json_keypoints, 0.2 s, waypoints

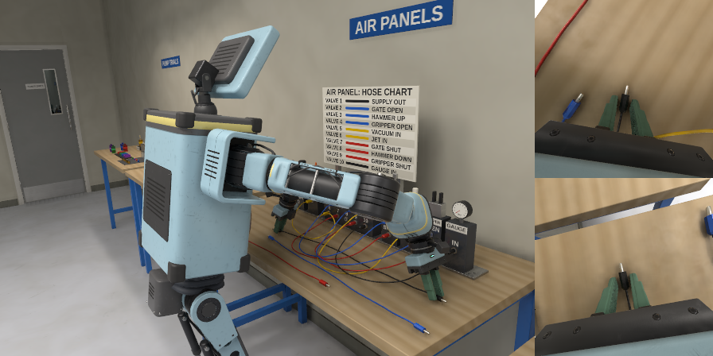R 433 -530 865, 0 -38 -93, -100 -1 1, 23. L 374 163 865, -12 36 -93, 95 32 1, 23. Base. Camera -470 -1133 1471, 51 82 -24, 84 -54 -5
{"right": {"points": [433.2, -484.2, 976.1, 453.9, -529.4, 864.8, 411.4, -529.7, 865.2]}, "left": {"points": [388.1, 119.7, 976.1, 394.2, 169.7, 865.1, 353.9, 155.9, 864.8]}, "base": [0.0, 0.0, 0.000]}

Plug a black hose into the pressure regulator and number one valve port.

{"right": {"points": [433.1, -484.3, 974.1, 442.6, -529.5, 862.9, 422.6, -529.7, 863.1]}, "left": {"points": [387.9, 119.7, 973.1, 383.5, 166.0, 862.0, 364.5, 159.5, 861.9]}, "base": [0.1, 0.0, 0.000]}
